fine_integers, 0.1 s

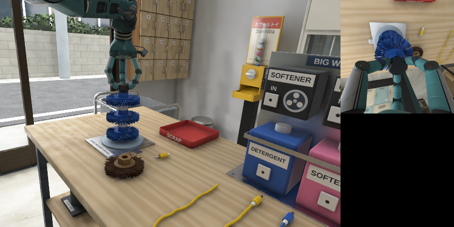R 598 175 213, -11 -20 -97, -47 -85 23, 38, tips 0 -26 152, 25 14 152, -24 14 152. Base. Camera 182 -497 366, 66 69 -30, 73 -68 7
59804,17530,21318,28235,-7209,-847,3838,0,-2605,15153,2455,1418,15172,-2430,1403,15223,0,0,0

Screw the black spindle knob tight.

59932,17447,21307,28131,-7504,-851,2498,0,-2307,15054,2057,1168,15023,-1934,1155,15124,12,0,0
